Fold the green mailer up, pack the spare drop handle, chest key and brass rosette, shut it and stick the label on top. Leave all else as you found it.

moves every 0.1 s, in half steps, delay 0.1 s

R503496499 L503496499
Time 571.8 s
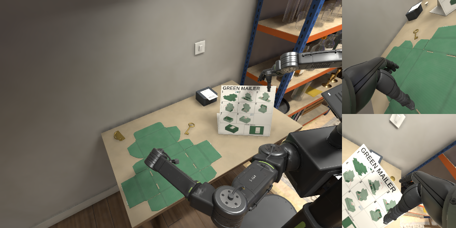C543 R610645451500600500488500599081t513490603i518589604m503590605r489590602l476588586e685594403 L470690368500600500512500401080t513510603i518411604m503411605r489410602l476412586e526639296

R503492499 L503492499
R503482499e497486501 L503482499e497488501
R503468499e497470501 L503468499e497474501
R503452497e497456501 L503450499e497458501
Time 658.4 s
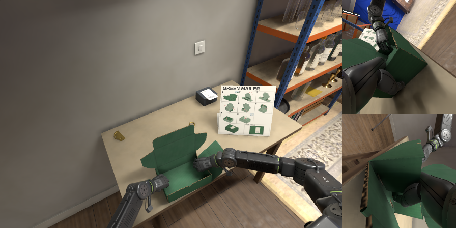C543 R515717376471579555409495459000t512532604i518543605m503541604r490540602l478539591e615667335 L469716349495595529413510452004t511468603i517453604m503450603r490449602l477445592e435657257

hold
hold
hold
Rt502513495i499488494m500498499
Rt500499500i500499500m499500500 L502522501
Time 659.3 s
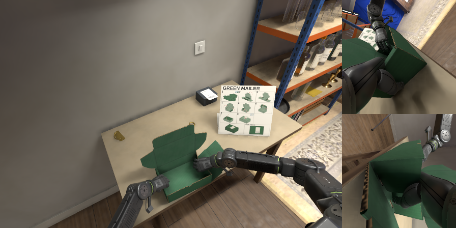C543 R515717376471579554409495459002t511528604i519544605m503543604r490541602l477541591e614667335 L469716349495595529413510452004t510468602i517453604m503450603r490449602l477445592e436658258

Rt501497500i499506500m500506500r500506500l500505500
Ri499507501m500507501r500509500l500511500
Rt501497501i500505501m501506501r500507500l500509500
Rt501499501r500505500
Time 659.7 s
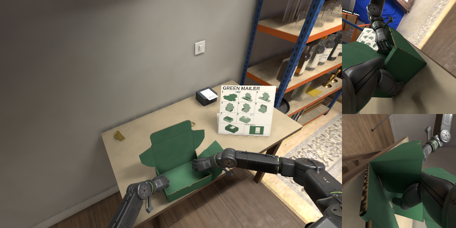C543 R515717376471579554409495459011t512526604i518550605m503549605r490548602l477548591e614667335 L469716349495595529413510452004t510468602i517453604m503450603r490449602l477445592e436658258

Rt501496501i500503500m501504500r500505500l500506500
hold
Ri500503500m500503500
hold
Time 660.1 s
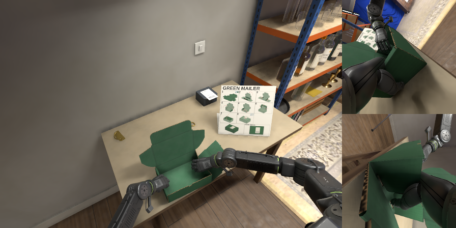C543 R515717376471579554409495459018t513522605i518553605m504553605r490554602l477555591e614667335 L469716349495595529413510452004t510468602i517453604m503450603r490449602l477445592e436658258

Rt501496499i500503500m500503500r500503500l500503500
hold
Rt500497499
Rt499501500
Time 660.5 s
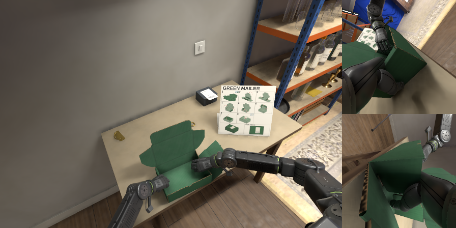C543 R515717376471579554409495459025t514519604i518556605m504556605r490557602l477558591e614667335 L469716349495595529413510452004t510468602i517453604m503450603r490449602l477445592e436658258

R505488504497502501500t499500500i500502500m500503500r500502500l500503500
R509462510492504503500i500502500
R514438514489504506500t500497500i500504500m500504500r500504500l500504500
R516424515486506508500t500498500
